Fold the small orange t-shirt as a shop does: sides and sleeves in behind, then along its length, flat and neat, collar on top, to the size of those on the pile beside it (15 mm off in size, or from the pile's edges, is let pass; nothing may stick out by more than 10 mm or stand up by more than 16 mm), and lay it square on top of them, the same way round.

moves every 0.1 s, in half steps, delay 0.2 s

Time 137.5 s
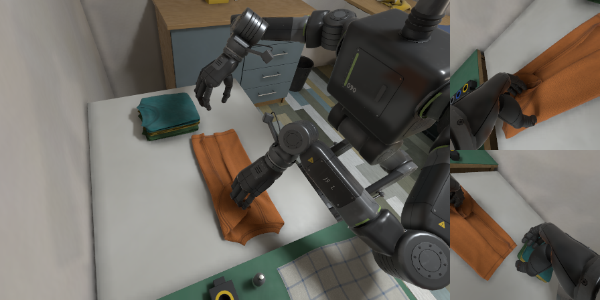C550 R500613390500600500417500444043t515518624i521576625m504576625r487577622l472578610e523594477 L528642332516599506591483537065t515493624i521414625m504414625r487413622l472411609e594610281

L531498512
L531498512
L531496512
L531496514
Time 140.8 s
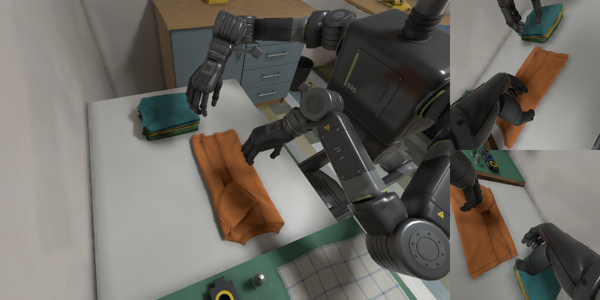C550 R495616387499600499448499414040t515520624i521574625m504574625r487575622l472577609e524596479 L535627354509600499599491488044t515481624i521423625m504421625r487422622l472418609e587602283

R493506493498472502500t500499500l501499500 L483498536500528502500t500497500i500503500m500502500r500502500l500503500
R493506493498472502500m500499500 L481498539500528502500t500504500i500500501m500503500l500502500
R493506493498472500500m500501500r500499500l500499500 L479498539502530502500t500501500i500501500r500502500l500502500
R492508491498472500500t500504500i500497500m500499500 L479498537502530502500m500503500
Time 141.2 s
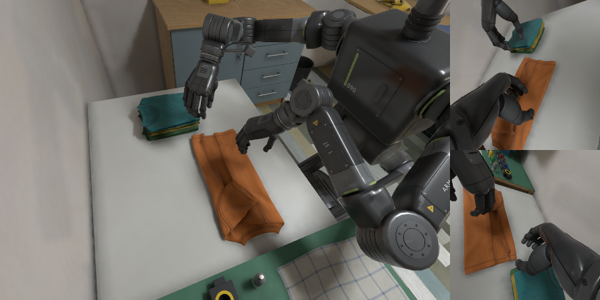C550 R492618386499600498466498406039t515520624i521573625m504574625r488574622l472577610e524597479 L531627361508600497594491468040t515479624i521426625m504423626r487424622l472422609e584601286

R492508491498472500500t500501500i500499500 L477500537500530502500t500499500i500501500m500502500r500502500l500501500
R492510491498474500500t500504500i500498500m500498500l500499500 L478500539500530502500t500497500i500503500m500501500l500501500
R493510493498474500500t500499500i500501500m500501500 L479500537500530502500t500499500i500501500m500502500l500501500
R493510493496474501500m500499500 L479500537502528502500t500496500i500503500l500501500e478492523
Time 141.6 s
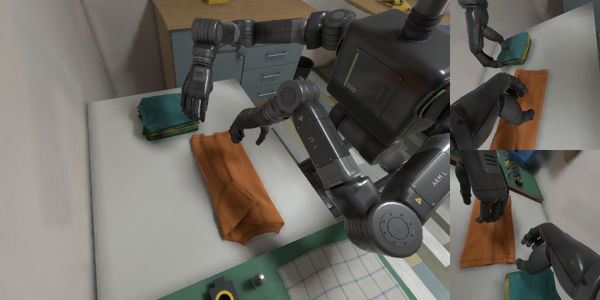C550 R490620384499600496484496401036t515522624i521572625m504573625r488574622l472576610e524598476 L526627369507600496586492449039t515480624i521426626m504426625r487426622l472424609e579601291

R494510493496472501500 L479500537502528502500t500501500i500501500m500501500
R496512493498474500500m500499500 L479500535500528502500t500501500i500499500
R497512495498474500500 L481500535500528502500i500499500
R495514495498476498500 L483502536500530500500
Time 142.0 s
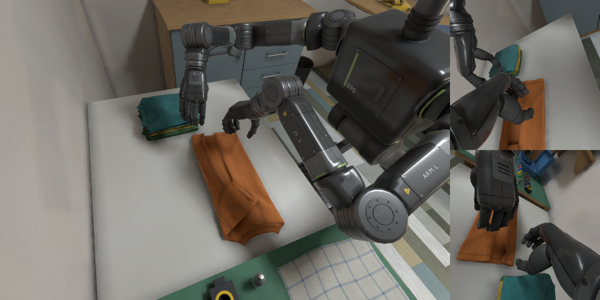C550 R489622383500600494503494400037t515521624i521572625m504572625r488574622l472575610e523600473 L521628376506600495574493433035t515478624i521429626m504428625r487427622l472425609e575600296

R497514495498476498500 L485506536500530500500
R497518496498474500500 L483508536502532500500
R499520496496474501500e496502478 L483512534502532502500
R497522496496476499500e496502480 L484516532500530502500
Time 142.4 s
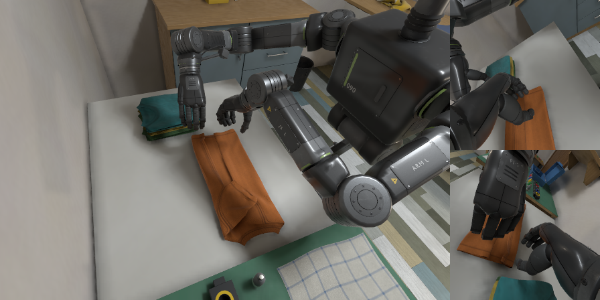C550 R487626382502600493520492402037t515521624i521572625m504572625r488574622l472575610e522601469 L517629384504600494558492419036t515479624i521428626m504428625r487427622l472425609e570599303

R499522496498480498500 L487518527500526502500
R502524498498486500500 L490518520500520500500
R502524498498492500500 L495518513500512500500
R502522498 L498520509500506500500
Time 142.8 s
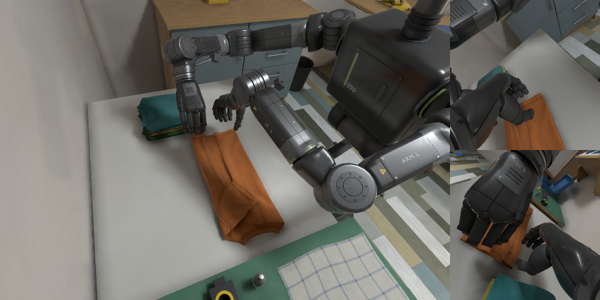C550 R487631382504599491535490407037t515521624i521572625m504572625r488574622l472575610e521602465 L514633390503600494541493409036t515479624i521428626m504428625r487427622l472425609e567600310

R502522500500498500500 L501520504
R502522500 L500520502
R502522500 L502522502
R502520500500500500500 L502522500
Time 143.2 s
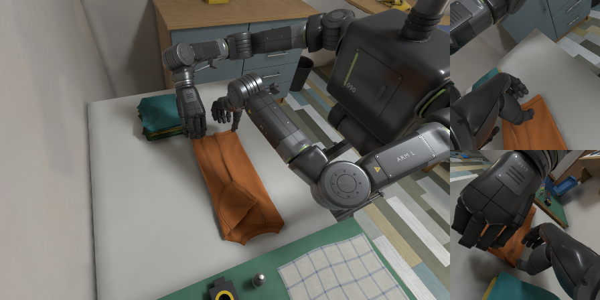C550 R487636382504599490537489408037t515521624i521572625m504572625r488574622l472575610e522604464 L513637392503600493537493408036t515479624i521428626m504428625r487427622l472425609e566602313

R502518500 L502520500
L502512498
hold
hold
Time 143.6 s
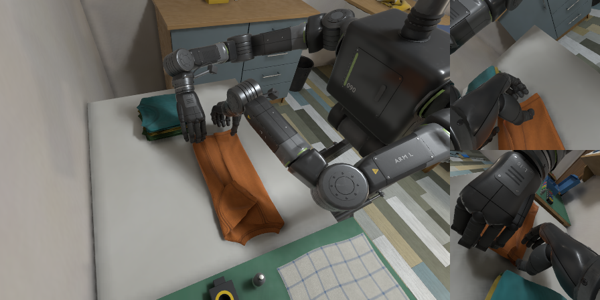C550 R486640381504599490537489408037t515521624i521572625m504572625r488574622l472575610e522606464 L513641392503600493538493408036t515479624i521428626m504428625r487427622l472425609e567604313

hold
R502498500
hold
hold
R504498497
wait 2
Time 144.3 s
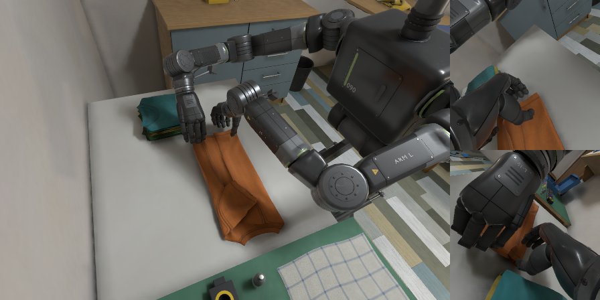C550 R486640381504599490537489408037t515521624i521572625m504572625r488574622l472575610e522607464 L513642392503600493538493408036t515479624i521428626m504428625r487427622l472425609e567605313

hold
R502500500 L504498499
R502502500 L504500499
R502506500 L504506499
R502510500 L502508498
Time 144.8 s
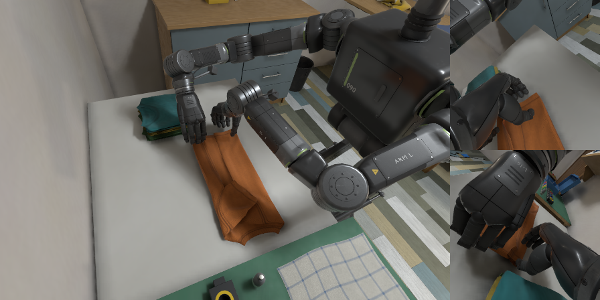C550 R486641381504599490537489408037t515521624i521572625m504572625r488574622l472575610e522607464 L513642392503600493538493408036t515479624i521428626m504428625r487427622l472425609e567605313

R500514500 L502512498
R500516500 L502512500
R502518500 L504514499
R502518500 L504512499
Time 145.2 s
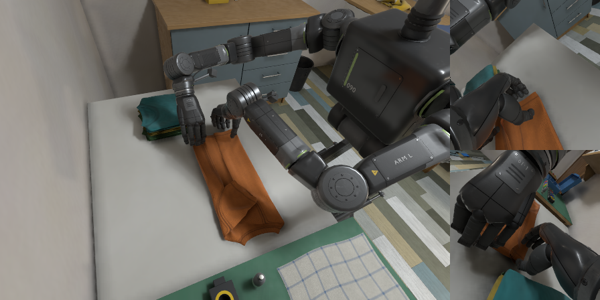C550 R486643381504599490537489408037t515521624i521572625m504572625r488574622l472575610e523608464 L513644391503600493538493408036t515479624i521428626m504428625r487427622l472425609e568606313

R502516500 L504512499
R500512500 L502510500
R502508500 L502508500
R502508500t500499501
